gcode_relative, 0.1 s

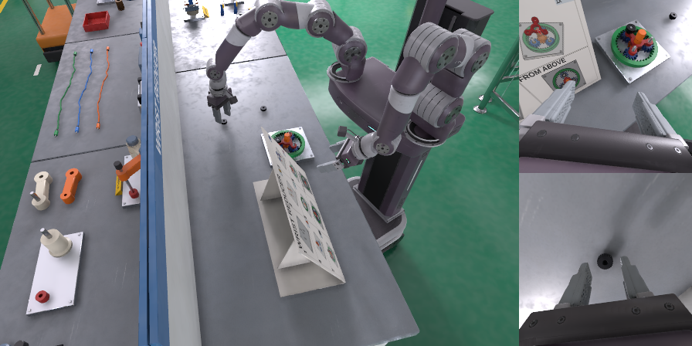R 479 -416 41, 1 0 -100, 93 37 0, 46. L 315 49 113, 33 -62 -71, -88 -47 0, 90. Base. Camera 872 593 974, -30 -56 -77, -85 52 -4

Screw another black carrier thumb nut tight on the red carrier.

T1 G91 G1 X-0.6 Y0.9 Z-5.1
